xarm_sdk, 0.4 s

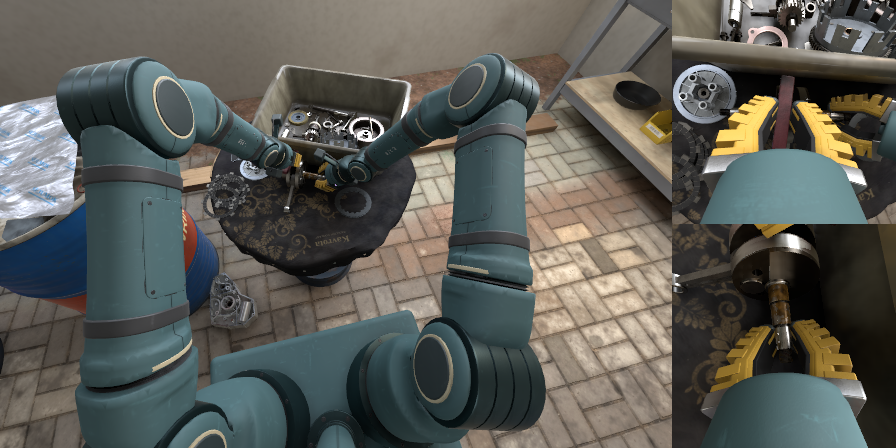R 634 -107 44, 50 49 -72, 86 -42 31, 15. L 674 -20 108, 53 -32 -79, -52 -86 0, 14. Camera 75 -16 724, 50 -12 -86, -23 -97 0
right.set_servo_cartesian([634.4, -106.8, 43.7, 156.6, -38.5, 79.2])
right.set_gripper_position(148)
left.set_servo_cartesian([673.8, -19.6, 108.5, -180.0, -38.1, -31.0])
left.set_gripper_position(137)

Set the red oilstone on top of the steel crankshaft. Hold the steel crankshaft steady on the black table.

right.set_servo_cartesian([634.7, -106.2, 43.6, 156.7, -38.5, 79.1])
right.set_gripper_position(109)
left.set_servo_cartesian([673.6, -19.5, 107.7, -180.0, -38.0, -31.0])
left.set_gripper_position(290)
